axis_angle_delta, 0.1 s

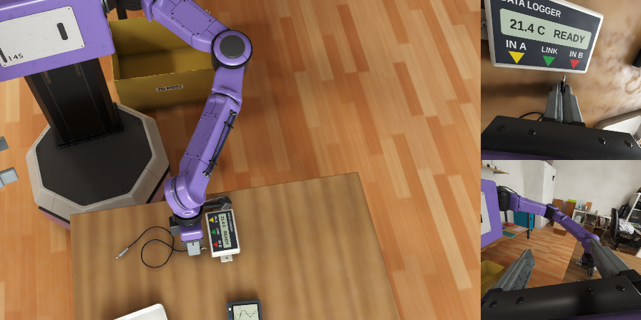R 441 -105 334, -13 99 -7, 93 15 34, 94. L 630 211 18, 30 -5 -95, 94 -15 30, 6. Camera 1076 144 1374, -42 17 -89, 32 95 2

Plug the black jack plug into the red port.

right position: 0.0 0.1 0.0
left position: 0.2 0.0 0.0; rotation: -0.13 -0.98 -0.17 0.2; gripper: 0.0
